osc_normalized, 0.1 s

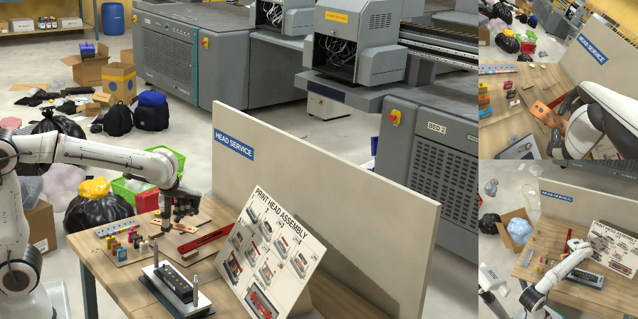R 523 56 155, -3 -2 -100, 66 75 -3, 18, tips 24 39 155, 25 92 158, 9 64 89, -14 61 80, -31 59 73. Base. Camera 142 -1492 1055, 33 86 -39, 94 -35 3

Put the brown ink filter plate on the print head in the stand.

[-0.019, -0.098, 0.017, -0.005, -0.010, -0.122, 0.96, 0.000, 0.000, 0.000, 0.000, 0.000, 0.000, 0.000, 0.000, 0.000, 0.000, 0.000, 0.000, 0.000, 0.000, 0.000, 0.000, 0.000, 0.000]
